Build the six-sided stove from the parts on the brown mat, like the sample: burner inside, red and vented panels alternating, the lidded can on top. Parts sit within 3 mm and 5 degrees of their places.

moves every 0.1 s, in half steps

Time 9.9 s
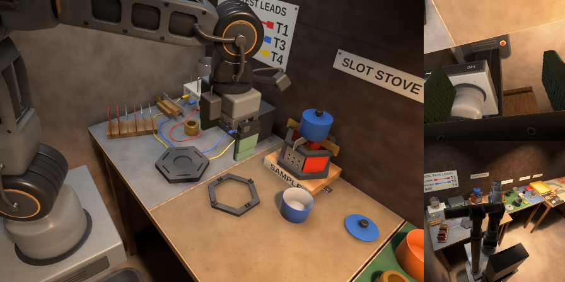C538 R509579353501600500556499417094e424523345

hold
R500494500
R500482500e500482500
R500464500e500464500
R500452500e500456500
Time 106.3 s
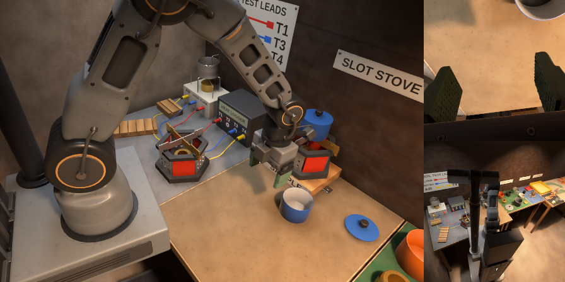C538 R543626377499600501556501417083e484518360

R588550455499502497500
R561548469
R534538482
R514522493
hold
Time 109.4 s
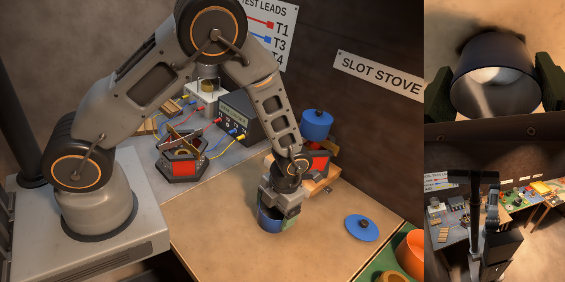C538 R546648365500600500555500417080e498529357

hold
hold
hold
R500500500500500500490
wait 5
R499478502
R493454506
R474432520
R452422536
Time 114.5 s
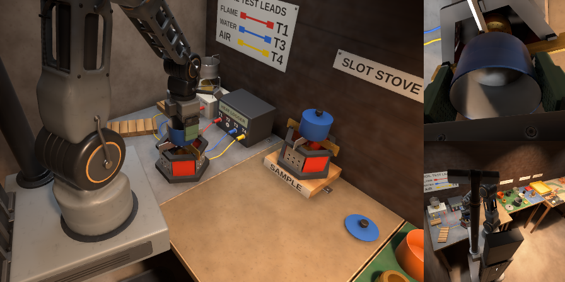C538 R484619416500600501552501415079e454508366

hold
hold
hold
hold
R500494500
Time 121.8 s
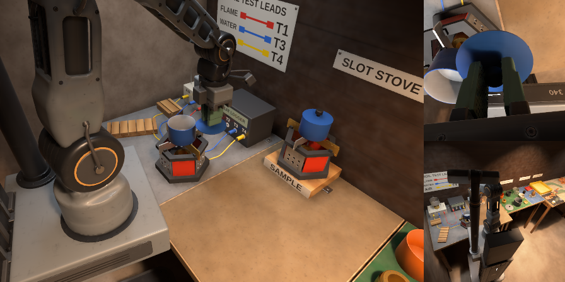C538 R500602407501600500554500416018e451506356

R397492550500500500500
R423508539
R453522524
R480520511
hold
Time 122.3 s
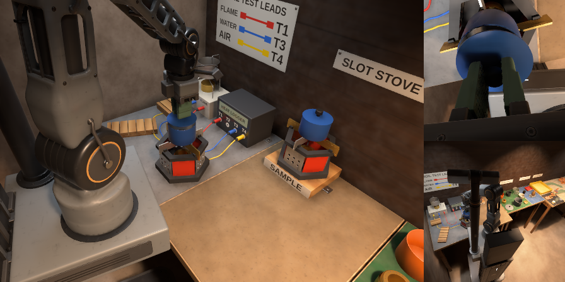C538 R483605415501600500554500416018e448506355

R499500502
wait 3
R500500500
R502502501
R501506503
R499510502
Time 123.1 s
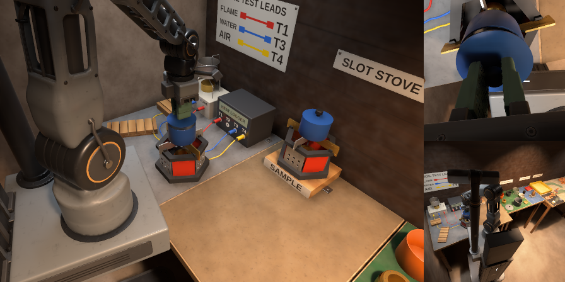C538 R483606415500600500554500416018e448506356

R500512500
R501510498
R501510498
R500508500
hold
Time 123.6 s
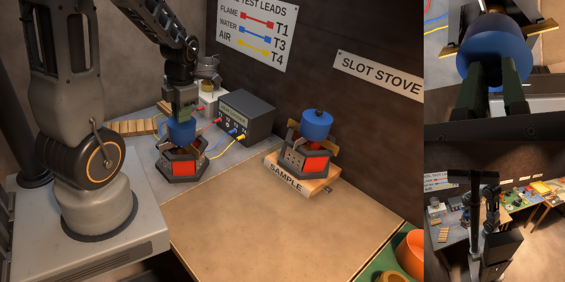C538 R483608415500600500554500416018e449506357

hold
R500500500
hold
hold
hold
R500500500500500500517
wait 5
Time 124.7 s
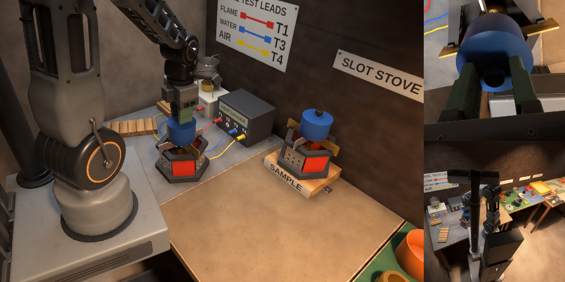C538 R483608415500600500554500416035e449506357

R500492500
R500472500
R497446497500502500540
R495418491499502502540
R493410486499500502540
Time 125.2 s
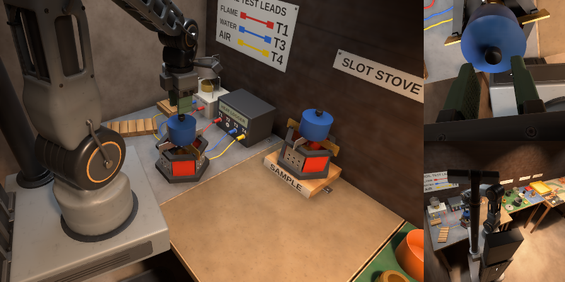C538 R482597414500600500553500415035e445505350

R495434487500500500540
R495468491500500500540
R497488497
hold
hold
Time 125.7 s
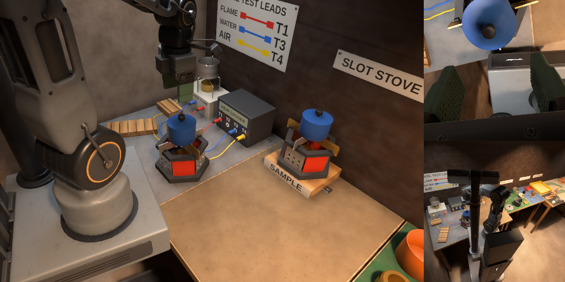C538 R481587412500600501553501415076e442505344

hold
hold
hold
hold
hold
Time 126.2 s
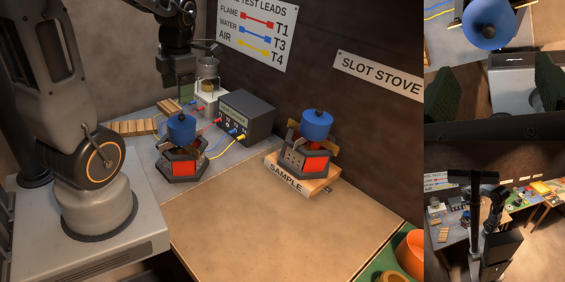C538 R481587412500600500553500415080e442505344

hold
hold
hold
hold
hold
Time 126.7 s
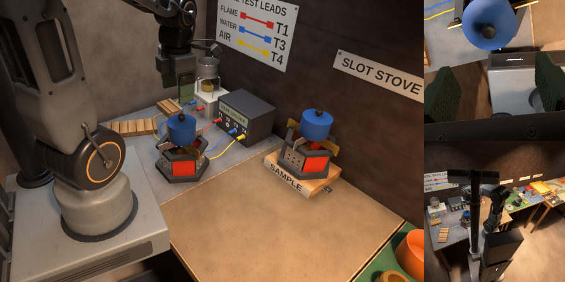C538 R481587412500600500553500415080e442505344

done
